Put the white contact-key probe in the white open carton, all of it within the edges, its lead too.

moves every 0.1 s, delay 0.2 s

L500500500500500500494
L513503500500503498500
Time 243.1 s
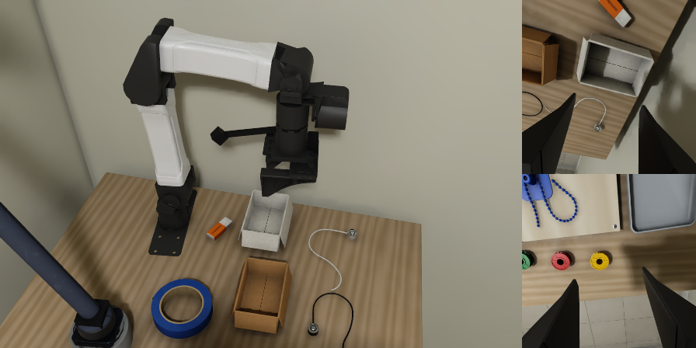C542 R522677278499600501510499600075 L503667425500600499510501600075

L534508500499509495490
L555515499498514493500
L575522498498519491488
L587528497497522489500
L590531496497523489493
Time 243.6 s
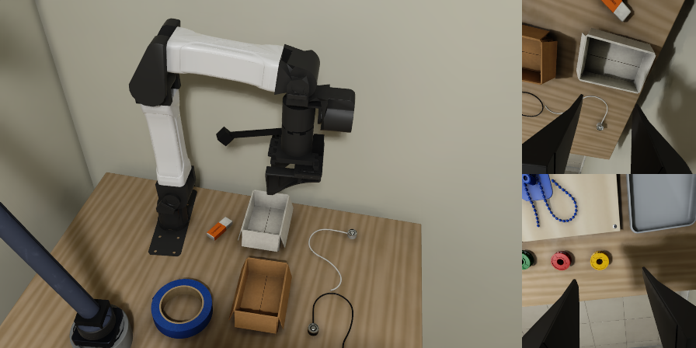C542 R522677278499600501510499600075 L510670425500600499516501599047

L587533496497523489500
L582534496497521489500
L575537496498519490500
L566540498498515492500
L552543499498512495500
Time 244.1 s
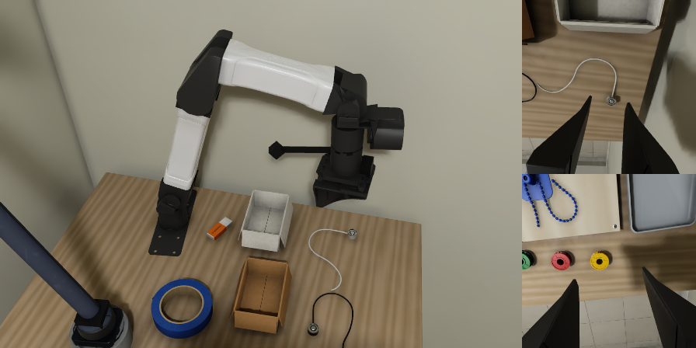C542 R522677278499600501510499600075 L535680423508600496537501593040

L535546501499510499500
L521541502499507501500
L512529502
hold
L504512501
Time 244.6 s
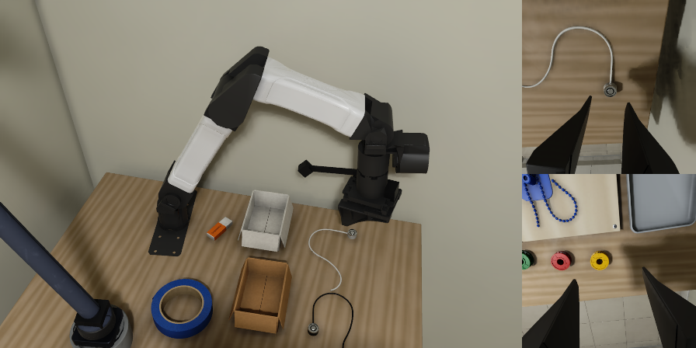C542 R522677278499600501510499600075 L547693423508600495547501589040

hold
L502516502
L504527502499500501500
L505535502
L504539502499500501500
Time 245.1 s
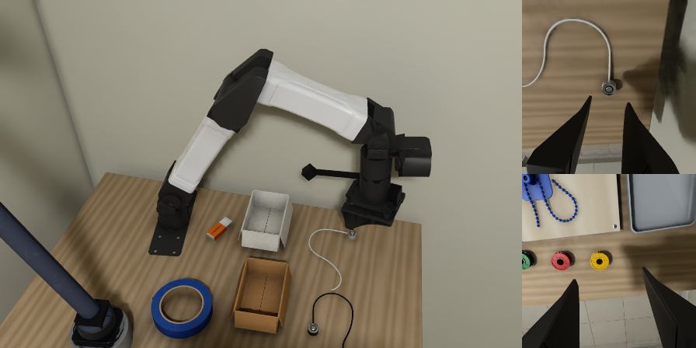C542 R522677278499600501510499600075 L548694423510599495548500588040

L502539502
L500535502499500502500
L499527501
hold
hold
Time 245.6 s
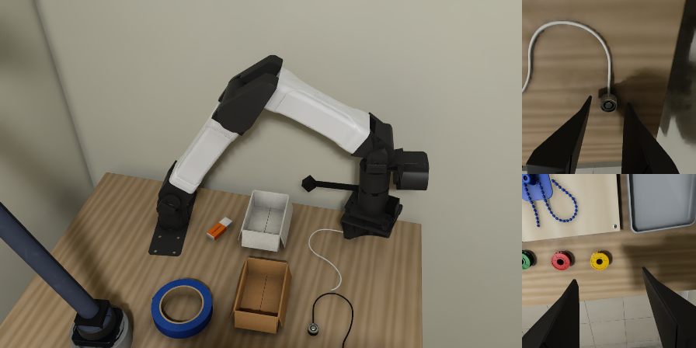C542 R522677278499600501510499600075 L548703423509599495547500588040

L499513501499500502475
hold
L499511502
hold
hold
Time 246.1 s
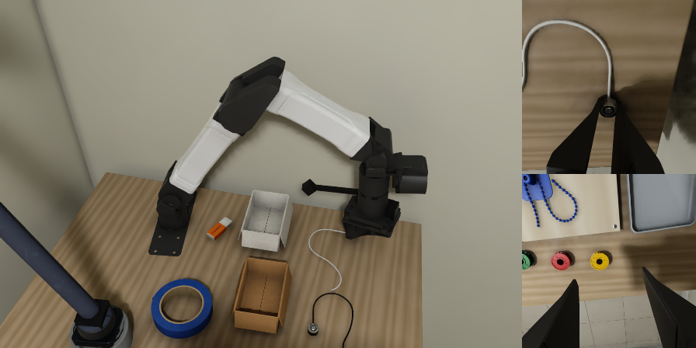C542 R522677278499600501510499600075 L548705423509599494547501588019

L499511502500500502494
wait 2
L495486501500502501500
L493462500500505499500
L497441499500507496500
L502421498500510490500
L503407497499513483500
L498403497498516478500
L489401497498518477500
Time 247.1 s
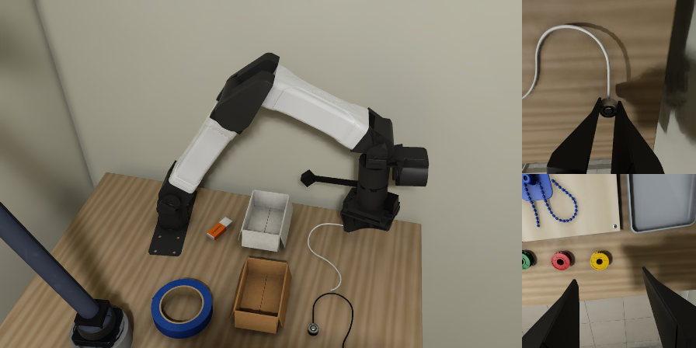C542 R522677278499600501510499600075 L549693423513599494552499586019

L484400497498520478500
L485401497499520478500
L485403498499520478500
L475413501499519479500
L460428504499519483500
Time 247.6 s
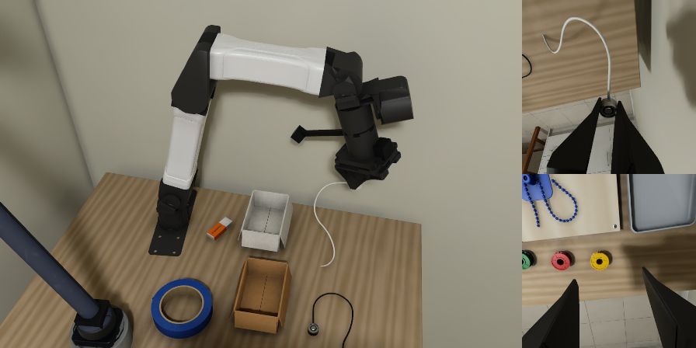C542 R522677278499600501510499600075 L547661423537592488563485576019

L444444506500517488500
L435459506501516493500
L431477505501514497500
L431492505502513501500
L438501505
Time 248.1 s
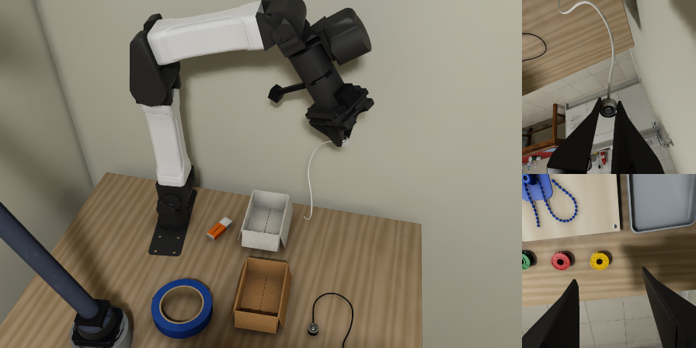C542 R522677278499600501510499600075 L534639424553583480570471566019

L446504504501509503500
L458504503501507502500
L469503502
L479504501
L486504500500503502500
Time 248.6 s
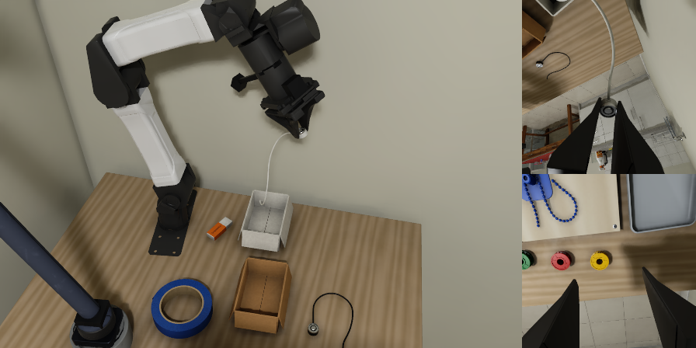C542 R522677278499600501510499600075 L517638426551583478575470560019

hold
hold
hold
hold
hold
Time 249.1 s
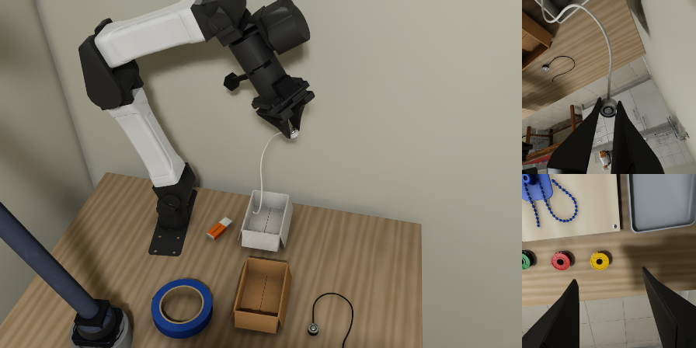C542 R522677278499600501510499600075 L515638426550583477576470558019

hold
hold
hold
hold
hold
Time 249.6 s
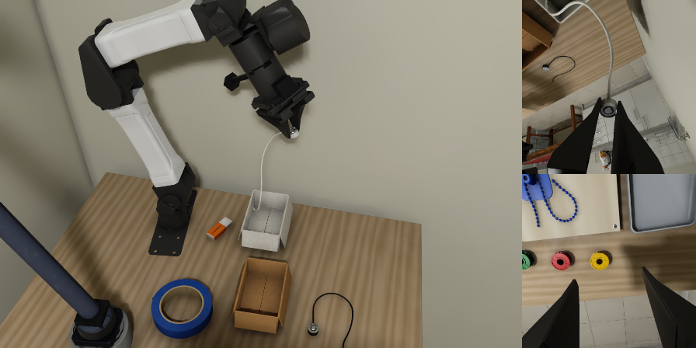C542 R522677278499600501510499600075 L515638426550583477576470558019

hold
hold
hold
hold
hold
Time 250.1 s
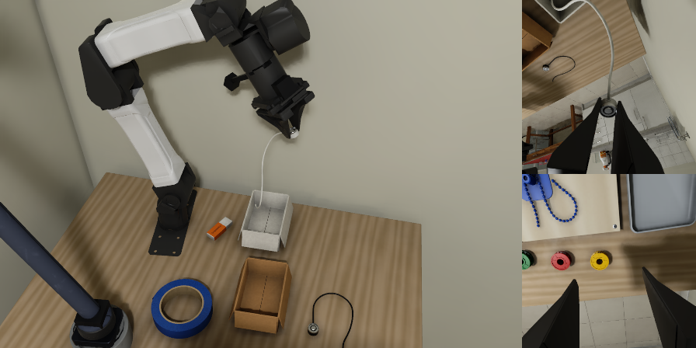C542 R522677278499600501510499600075 L515638426550583477576470558019

hold
hold
hold
hold
hold
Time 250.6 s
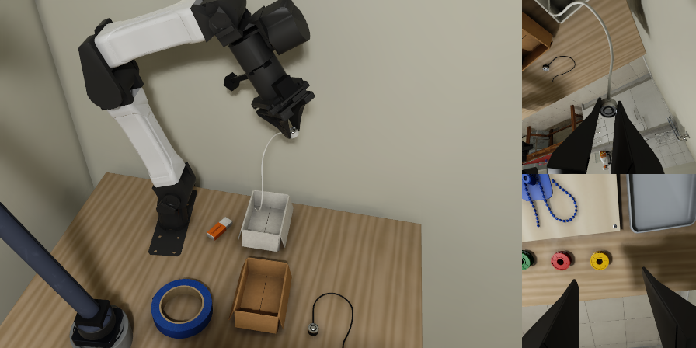C542 R522677278499600501510499600075 L515638426550583477576470558019

hold
hold
hold
hold
L506508494501505497500
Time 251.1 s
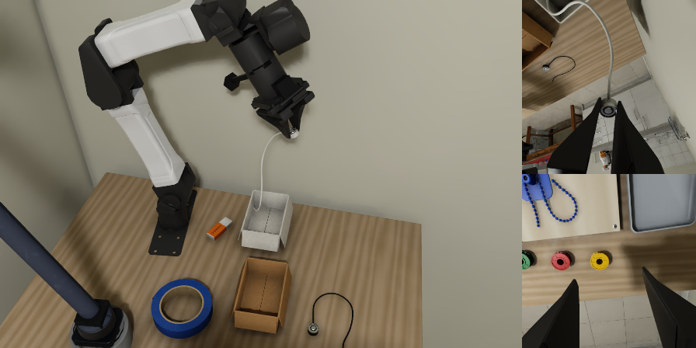C542 R522677278499600501510499600075 L515638426550583477576470558019

L516516489502509494500
L523529486503511494500
L528540483505513494500
L530551481506515496500
L529558480507516498500
L526561480507517499500
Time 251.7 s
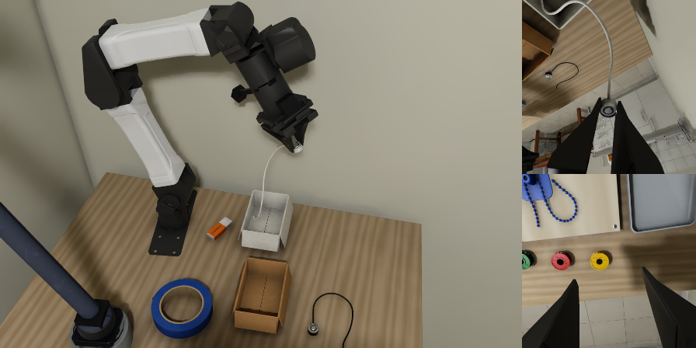C542 R522677278499600501510499600075 L518649422547585475581470551019

L522563481507517500500
L515562482506519500500
L507558484506520499500
L497550488505520497500
L489542491504521495500
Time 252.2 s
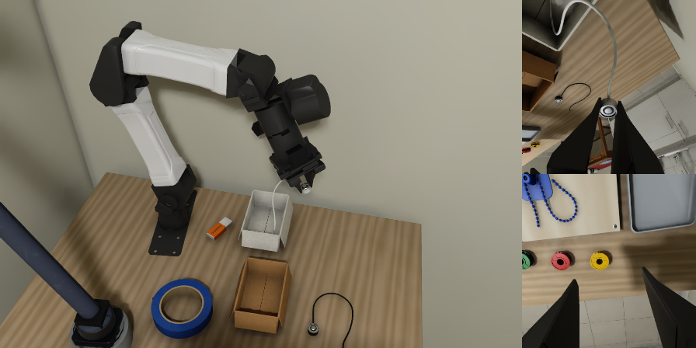C542 R522677278499600501510499600075 L522670417539588474590471534019

L481536495504521495500
L475529499504521494500
L472524502503521494500
L469524505504521496500
L466527508504521500500
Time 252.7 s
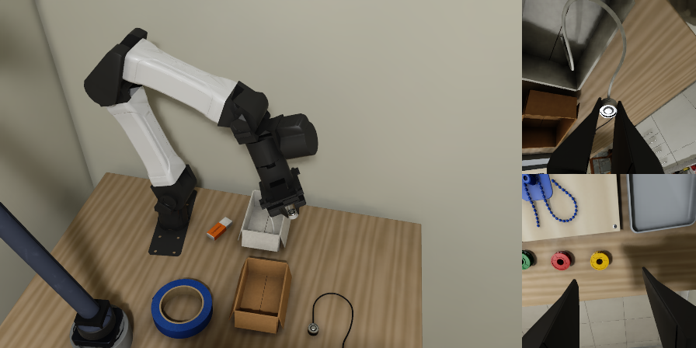C542 R522677278499600501510499600075 L515683417533590472594470517019

L465528509505521503500
L471527508505520508500
L477526507505519514500
L482525507505516519500
L485525507504514523500
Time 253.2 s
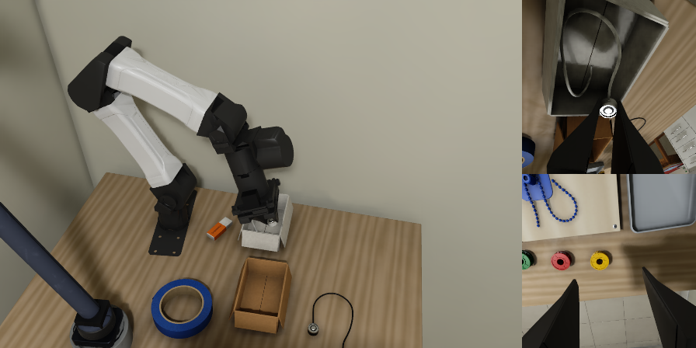C542 R522677278499600501510499600075 L505692420526592471596471495019

L488522505503511524500
L494515503502508522500
L499511501501505520500
L501511501501503518500
L501508501500502514500
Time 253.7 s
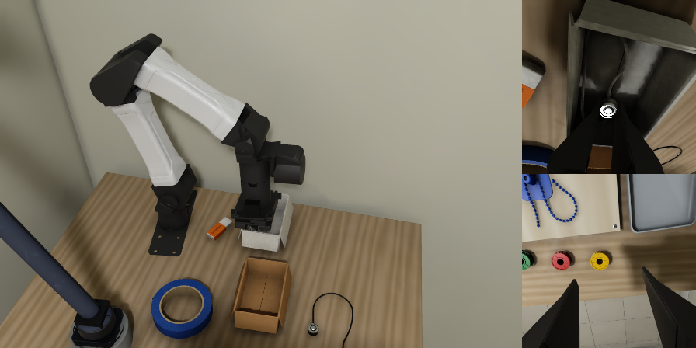C542 R522677278499600501510499600075 L501701422499597476599497484019

hold
hold
hold
L501499499499501502510
L501500499499500502508
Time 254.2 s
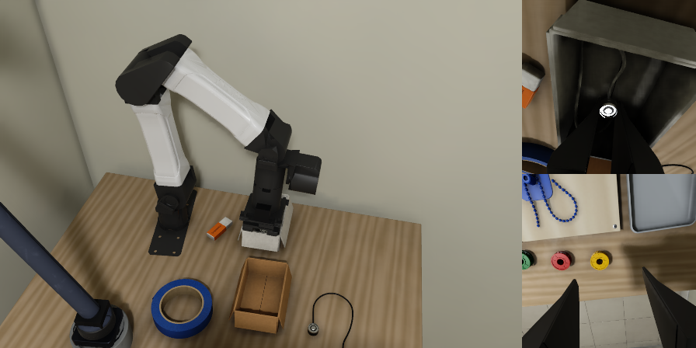C542 R522677278499600501510499600075 L501703423488596477598508483019

hold
L502500499
L500491501
L495474504500500502500
L495457510502499501500
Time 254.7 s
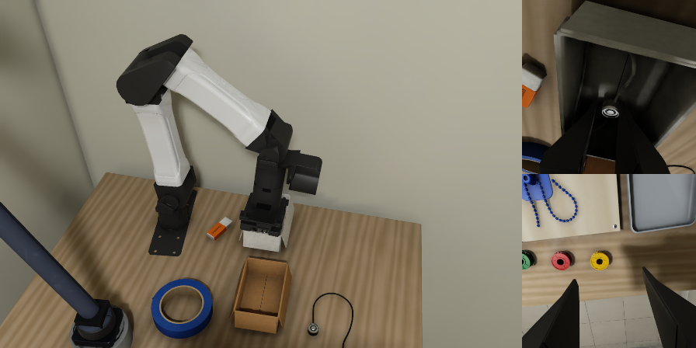C542 R522677278499600501510499600075 L501703423487596477598509482027

L499442517507496499500
L502434519512496495507
L500432518518497492500
L497438513521499490506
L496444506521501490500
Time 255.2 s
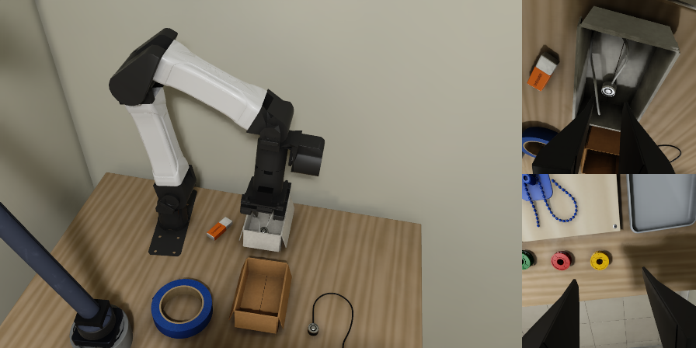C542 R522677278499600501510499600075 L503690425490597480599507484034

L497454501517502490500
L498467503
L498479505
hold
hold
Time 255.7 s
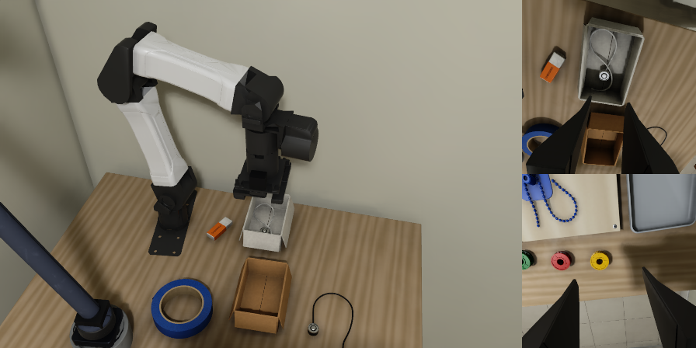C542 R522677278499600501510499600075 L503674425501600497598499481040

hold
hold
hold
hold
hold
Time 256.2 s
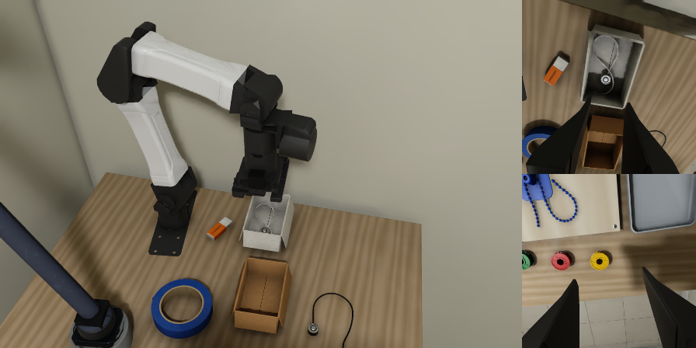C542 R522677278499600501510499600075 L502674426500600499598500483040

hold
hold
hold
hold
hold
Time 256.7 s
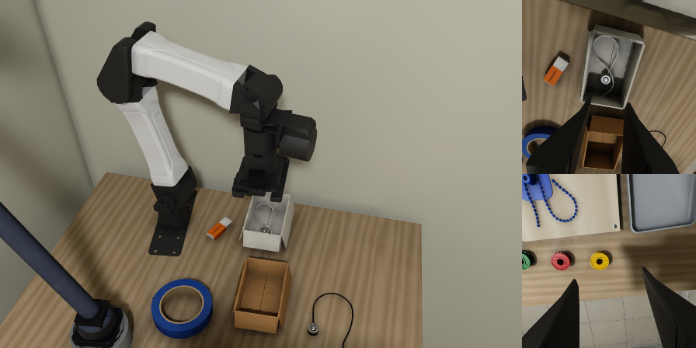C542 R522677278499600501510499600075 L502674426500600499598500483040

done
